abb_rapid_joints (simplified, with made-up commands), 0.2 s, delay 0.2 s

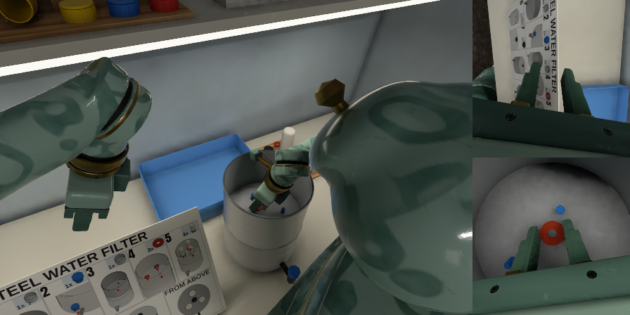R joints 78 55 -92 137 -156 95 43, 382 -184 158, 33 8 -94, 22 -98 -1, 30. L joints 135 35 -101 115 -123 130 91, 416 192 431, 26 33 -91, 88 -46 9, 28. Torso joints 365. Base. Camera 91 196 784, 51 -51 -69, -68 -73 3
T_ROB_R: MoveAbsJ [77.8,55.1,-91.5,136.7,-156.2,95.3,43.4], v10, fine, tool0;
T_ROB_R: g_MoveTo 30.4;
T_ROB_L: MoveAbsJ [135.2,35.0,-101.3,115.1,-122.7,129.7,91.0], v10, fine, tool0;
T_ROB_L: g_MoveTo 27.9;
Set_torso [365.0];
Set_base [0.0,0.0,0.0];

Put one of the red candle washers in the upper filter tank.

T_ROB_R: MoveAbsJ [80.2,55.6,-89.7,137.3,-153.1,97.0,41.8], v100, fine, tool0;
T_ROB_R: g_MoveTo 27.5;
